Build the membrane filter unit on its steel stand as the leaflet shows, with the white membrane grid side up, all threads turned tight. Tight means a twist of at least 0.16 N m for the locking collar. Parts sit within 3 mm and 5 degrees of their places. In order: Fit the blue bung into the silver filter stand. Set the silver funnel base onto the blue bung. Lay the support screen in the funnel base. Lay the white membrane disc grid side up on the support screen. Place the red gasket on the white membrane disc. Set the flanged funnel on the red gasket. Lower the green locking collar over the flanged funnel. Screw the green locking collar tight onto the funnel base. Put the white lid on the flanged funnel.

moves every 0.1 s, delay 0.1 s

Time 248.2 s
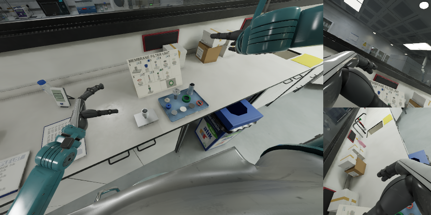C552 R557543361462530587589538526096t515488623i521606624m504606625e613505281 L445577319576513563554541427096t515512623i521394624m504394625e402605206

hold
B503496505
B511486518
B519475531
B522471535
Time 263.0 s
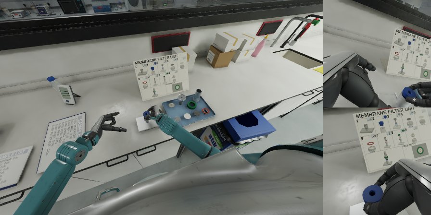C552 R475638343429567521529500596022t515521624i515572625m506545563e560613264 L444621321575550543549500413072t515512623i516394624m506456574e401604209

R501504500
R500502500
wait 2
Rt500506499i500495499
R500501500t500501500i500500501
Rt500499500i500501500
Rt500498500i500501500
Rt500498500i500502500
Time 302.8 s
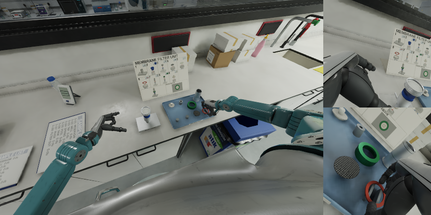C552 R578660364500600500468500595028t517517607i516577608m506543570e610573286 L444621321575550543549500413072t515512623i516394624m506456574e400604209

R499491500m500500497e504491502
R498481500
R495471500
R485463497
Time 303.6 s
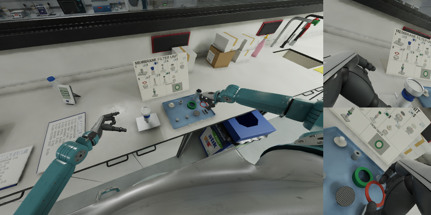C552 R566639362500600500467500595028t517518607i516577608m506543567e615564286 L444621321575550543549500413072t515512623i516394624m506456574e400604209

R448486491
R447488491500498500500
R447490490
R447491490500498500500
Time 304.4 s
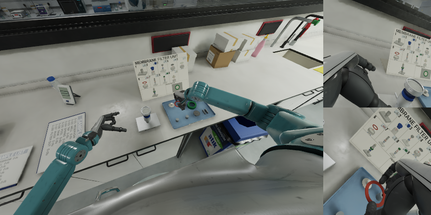C552 R518629354500600500463500593028t517518607i516577608m506543567e593582298 L444621321575550543550500413072t515512623i516394624m506456574e400604209

R447491491e458514516
R451492491500498500500
R456492492
R466494494
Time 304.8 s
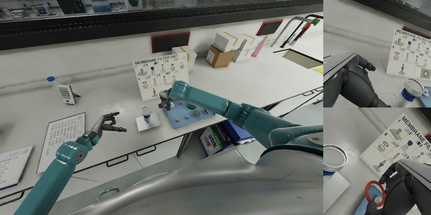C552 R500625351500600500461500592028t517518607i516577608m506543567e580587302 L444621321575550543549500413072t515512623i516394624m506456574e401604209

R476496495
R488498497
hold
hold
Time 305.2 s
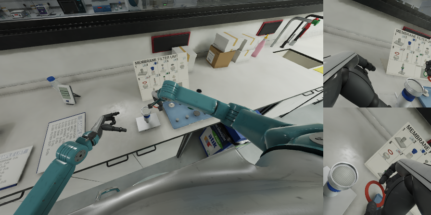C552 R491624350500600500461500592028t517518607i516577608m506543567e570588305 L444621321575550543549500413072t515512623i516394624m506456574e401604209

hold
R492500497t499503499m500501499
R483499494
R473499490500500499500
R468500488
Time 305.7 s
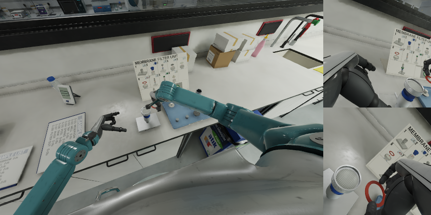C552 R487624348500600500461500592028t516518607i516577608m506544566e567589305 L444621321575550543549500413072t515512623i516394624m506456574e400604209

R470504489501500499500
R477508491
R487509495
R496509498e497500500
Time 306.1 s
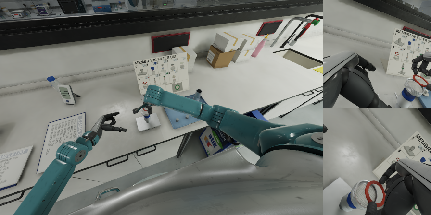C552 R476625344502600501461500592028t516518607i516577608m506544566e555591305 L444621321575550543549500413072t515512623i516394624m506456574e401604209

R500508500
R501507500
hold
R500502500
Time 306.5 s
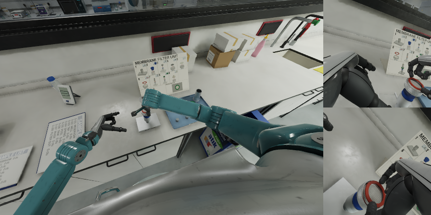C552 R475629344501600501461500592028t516518607i516577608m506544566e555592304 L444621321575550543549500413072t515512623i516394624m506456574e400604209

hold
hold
R500499500500500499500t500502499i501497499
Rt500501500i500499500
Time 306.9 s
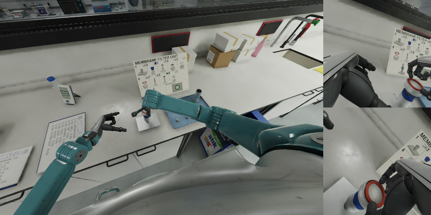C552 R475629344501600501461500592028t516518607i516577608m506544566e555592304 L444621321575550543549500413072t515512623i516394624m506456574e400604209

Rt500499500i500501500
Rt500498500
Ri500502501
Ri500501500m500499504
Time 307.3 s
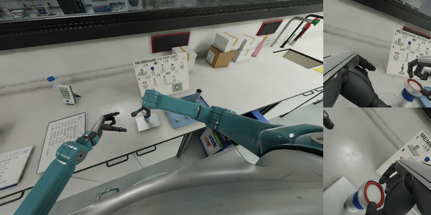C552 R475629344502600501461500592029t516517607i516578608m506544566e554591305 L444621321575550543549500413072t515512623i516394624m506456574e400604209

Rm500499505
R500499500m500500505
R500492500m500500504
R503484501500500501500
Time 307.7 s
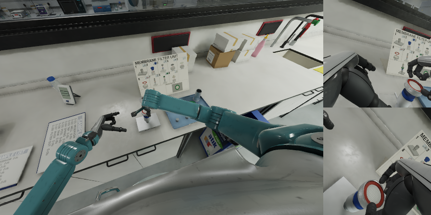C552 R475629344502600501461500592030t516516607i516579608m506543571e554591305 L444621321575550543549500413072t515512623i516394624m506456574e400604209

R516480507500504504500m500500502
R530481514501508508500
R542489519501511511500m500500501
R548497522501513513500
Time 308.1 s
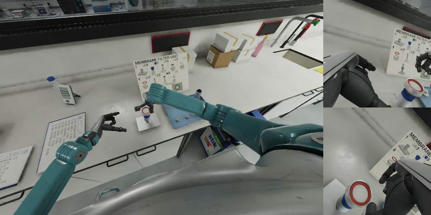C552 R481621347496600502466497594030t516516607i516579608m506544574e561590305 L444621321575550543549500413072t515512623i516394624m506456574e401604209

R551502523501513513500e551498484
R551504523502513513500e549495482
R551504524502514514500e545494480
R550505523501514514500e540493478
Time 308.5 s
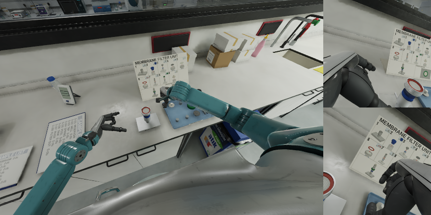C552 R501621356478597506485490598030t516516607i516579608m506543574e581590298 L444621321575550543549500413072t515512623i516394624m506456574e400604209

R550505523501514514500e536491478
R551505523502514513500e532491479
R551505523502513513500e528491480
R550505522502513514500e523492482
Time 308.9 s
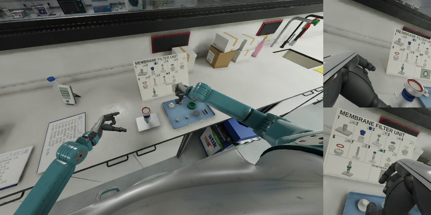C552 R522623366461591515508488599030t516516607i516579608m506543574e597586289 L444622321575550543549500413072t515512623i516394624m506456574e400604209

R550505523502514514500e519493483
R550506522502514513500e515494486
R550505522501514513500
R550506522501514513500
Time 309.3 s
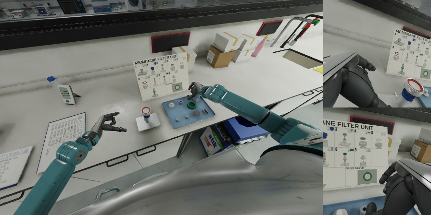C552 R543624376447581526529489595030t516516607i516579608m506543574e606583282 L444621321575550543549500413072t515512623i516394624m506456574e400604209

R549507523502514514500
R548508522502514513500
R545511521502513512500
R540514518501511511500
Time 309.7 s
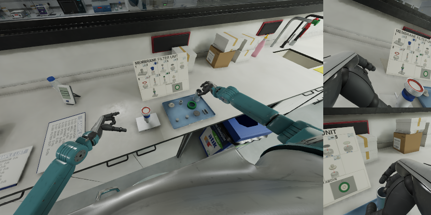C552 R563627386439569539549495587030t516516607i516579608m506543574e608582279 L444621321575550543549500413072t515512623i516394624m506456574e400604209

R527516512501508508500
R515515507501505504500
R505511502
hold
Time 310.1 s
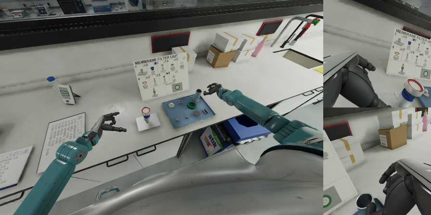C552 R576633391436560547560500580030t516516607i516579608m506543574e606584281 L444621321575550543549500413072t515512623i516394624m506456574e400604209

hold
hold
Rt500499501i500501502m500500501
Rt501495508i500506510m499501512
Rt502487515i502516516m499509532
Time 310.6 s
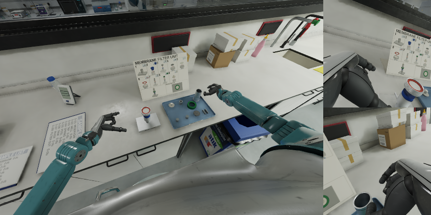C552 R576633391436560548560500580031t516516607i516579608m506543574e605584281 L444621321575550543549500413072t515512623i516394624m506456574e400604209

Rt499478514i503521513m498538546
Rt498479508i505515507m499559537
Rt499486502i502506501m499552517
Rt500495500i502504499
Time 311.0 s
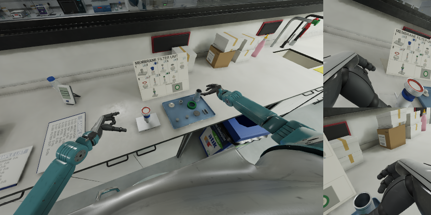C552 R576633391436560548560500580080t516495623i519602625m504577623e605584281 L444621321575550543549500413072t515512623i516394624m506456574e400604209

Rt500497499m500510499
hold
hold
R497507503t499508502i500492502m500496500
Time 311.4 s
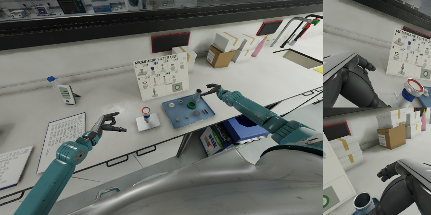C552 R576633391436560548560500580096t516488623i521605624m504606625e605584281 L444621321575550543549500413072t515512623i516394624m506456574e400604209

R493513505t499515502i500486502m500490500
R490519507t500517501i500484501m500488500
R489520508t500512500i500489500m500488500
R489519508t500504500i500497500m500488500
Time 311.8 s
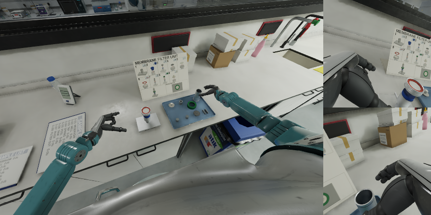C552 R574638393436560548560500580079t515501625i521592626m504597625e601587283 L444621321575550543549500413072t515512623i516394624m506456574e400604209

R491516507t500504500i500496500m500495500
R493512505m500495500
R496508503t500505500i500498500m499500500
R498505501t501517499i500491500m500495500
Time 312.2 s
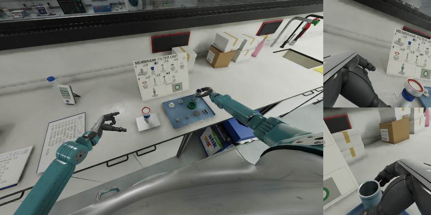C552 R570645396436560548560500580064t515508625i521586625m504587625e595589288 L444621321575550543549500413072t515512623i516394624m506456574e401604209

Rt500503500i500498500m500499500
Rt500496500i500501500m500499500
hold
Rt500502500i500496500m500497500
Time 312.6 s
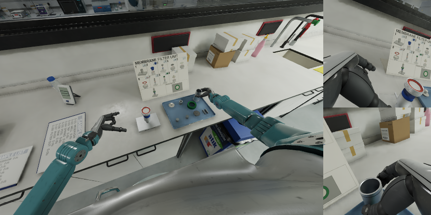C552 R569646396436560548560500580057t515512625i521583626m504585625e594590288 L444621321575550543549500413072t515512623i516394624m506456574e400604209

Rt500504500i500496500m500495500
Ri500495500m500495500
Rt500504500i500495500m500495500
Rt500504500i500495500m500495500
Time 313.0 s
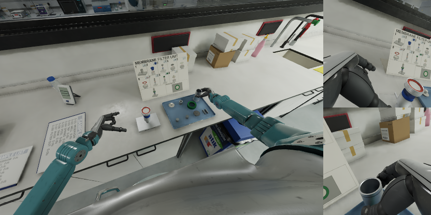C552 R569646396436560548560500580050t515514625i521579626m504580625e594590288 L444621321575550543549500413072t515512623i516394624m506456574e400604209

Rt500504500i500494500m500495500
Rt500504500i500494500m500495500
Rt500504500i500494500m500495500
Rt500499500i500499500m500495500
